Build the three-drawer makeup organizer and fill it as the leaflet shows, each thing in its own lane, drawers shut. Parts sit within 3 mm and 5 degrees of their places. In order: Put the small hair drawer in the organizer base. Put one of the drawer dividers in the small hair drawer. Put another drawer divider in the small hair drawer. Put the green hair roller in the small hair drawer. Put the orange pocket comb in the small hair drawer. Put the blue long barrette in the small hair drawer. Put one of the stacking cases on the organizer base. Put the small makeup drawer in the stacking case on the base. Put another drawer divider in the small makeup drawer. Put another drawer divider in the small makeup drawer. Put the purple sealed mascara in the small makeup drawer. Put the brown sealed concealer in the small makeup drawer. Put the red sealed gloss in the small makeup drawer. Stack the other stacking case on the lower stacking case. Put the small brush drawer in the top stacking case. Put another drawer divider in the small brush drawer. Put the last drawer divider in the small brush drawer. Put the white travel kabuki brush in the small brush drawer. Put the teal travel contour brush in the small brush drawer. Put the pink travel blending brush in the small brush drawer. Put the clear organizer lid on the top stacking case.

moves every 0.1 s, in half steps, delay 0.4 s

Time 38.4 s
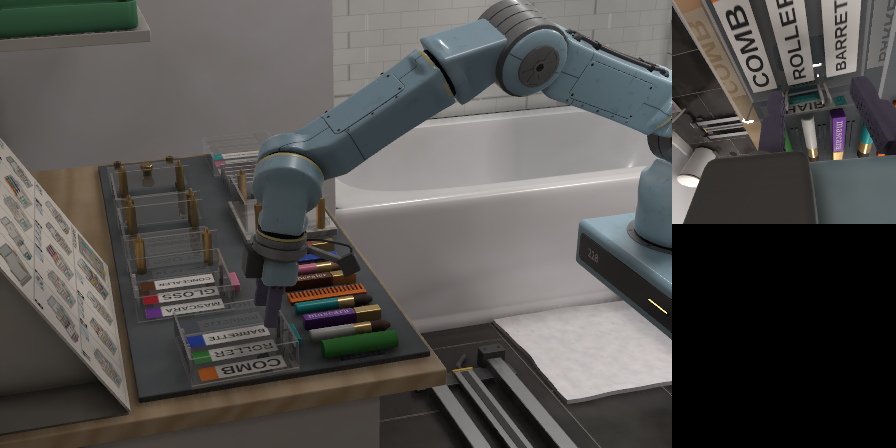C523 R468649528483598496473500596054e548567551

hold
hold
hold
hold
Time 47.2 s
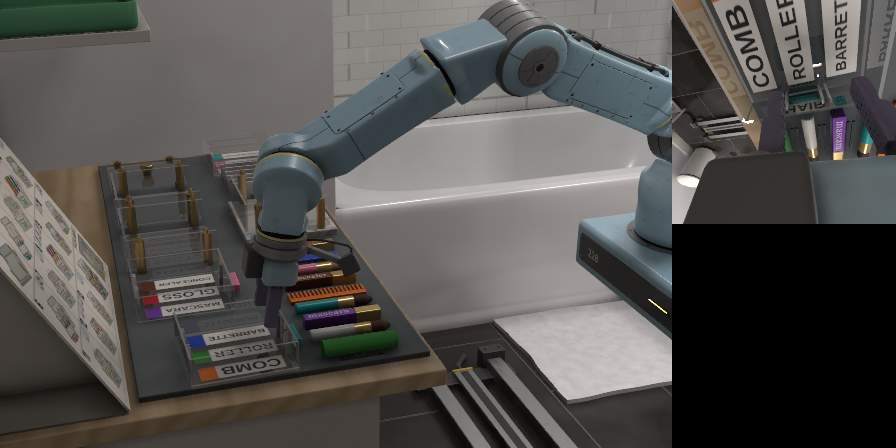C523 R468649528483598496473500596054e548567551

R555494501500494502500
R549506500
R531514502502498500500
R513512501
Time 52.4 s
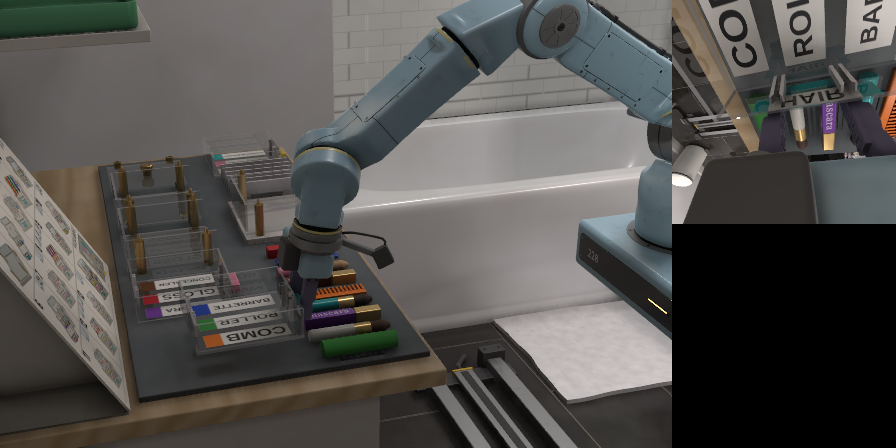C523 R479648535482598495470499595043e554554554

R536476597
R534480595
R534482597
R537484599
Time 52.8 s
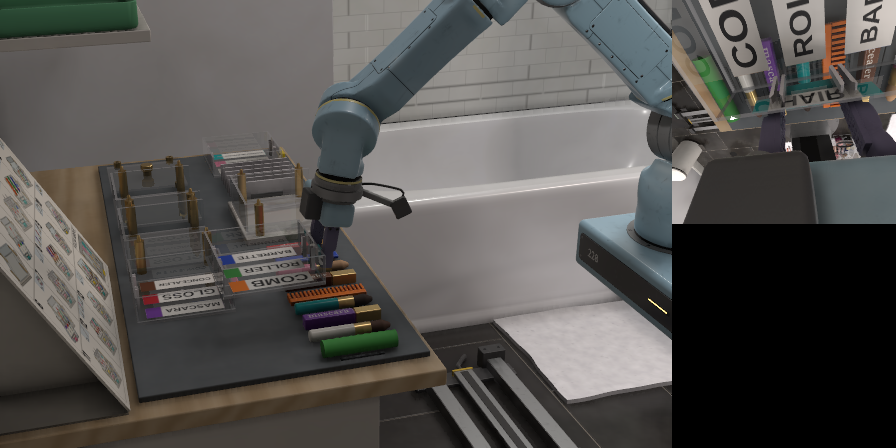C523 R486639555482598495471499596043e560541565

R537488599500502500500
R534490597
R535490601
R535492599
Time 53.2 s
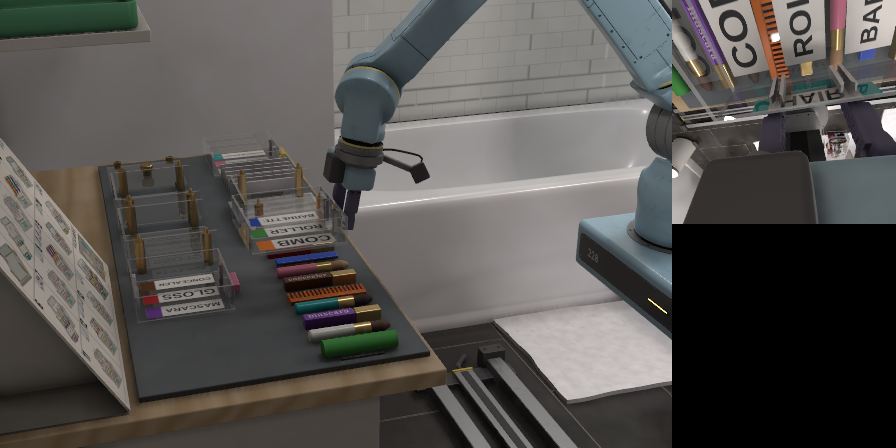C523 R494635577481598495471499596043e565532579

R535496599
R535498599500502502500
R537500599
R537502601
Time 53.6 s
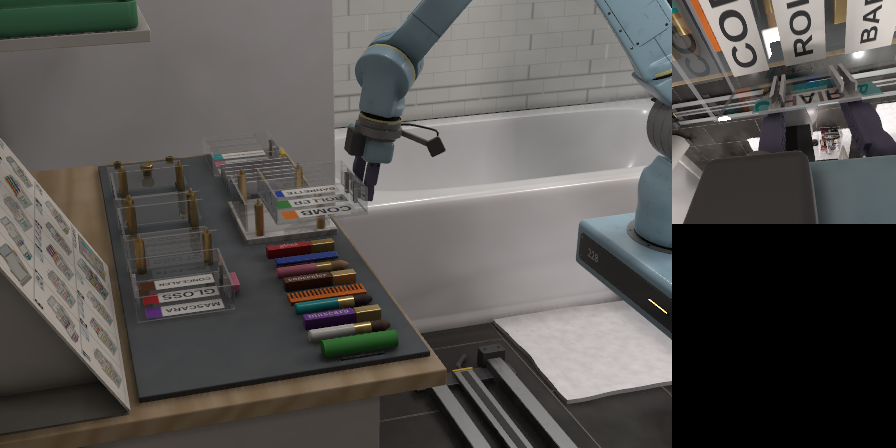C523 R502633598482598495472499596043e569526592

R534506597
R535512599500502500500
R534520597e499510555
R530532584e493516555
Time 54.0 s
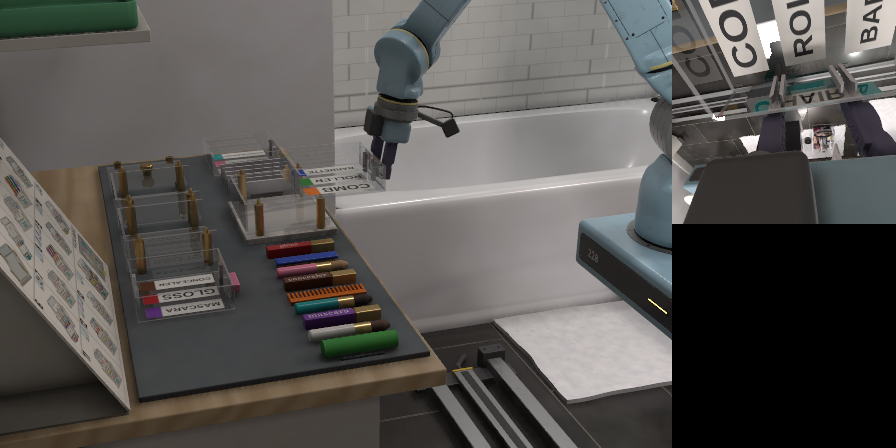C523 R510633620481598496472499596043e572524605

R524542565e487522554
R514560538e476530550
R505572513e466538544
R500566500e470536535
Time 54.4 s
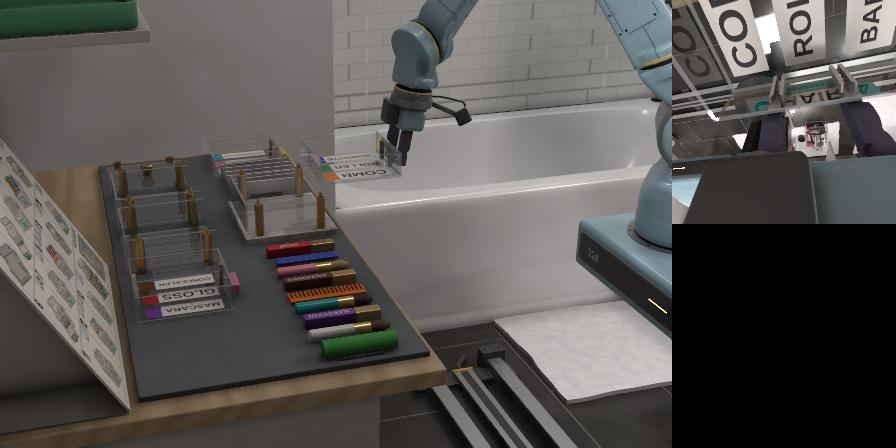C523 R518636641482598496473499596043e573525617

R500544498e481526524
R500520498e491512514
R500504500498502502500e499502506
Re502500502
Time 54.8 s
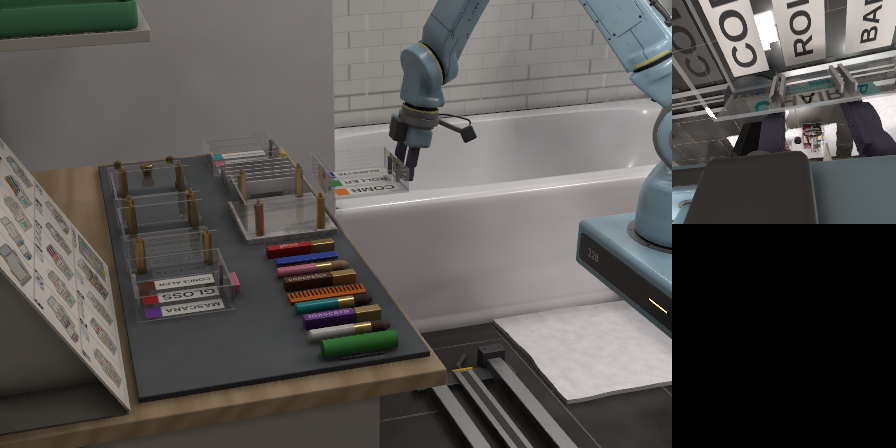C523 R521648650482598496473499596043e568531628

R500498500
hold
hold
hold
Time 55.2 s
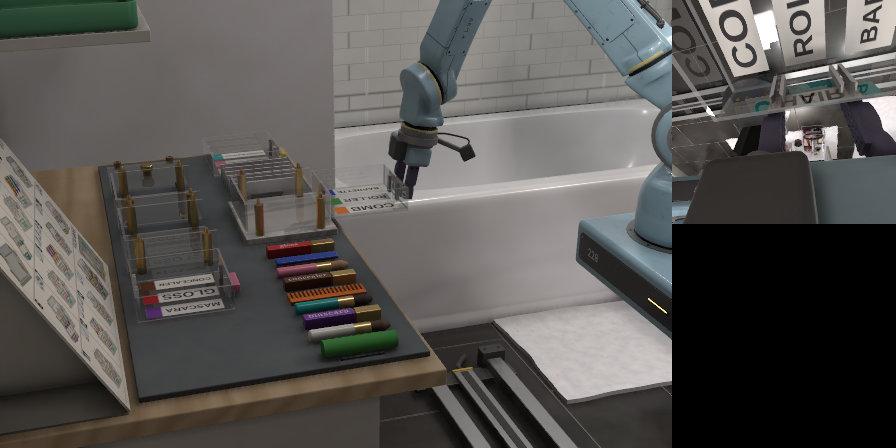C523 R521655650482598496473499596043e565535631

hold
hold
hold
hold
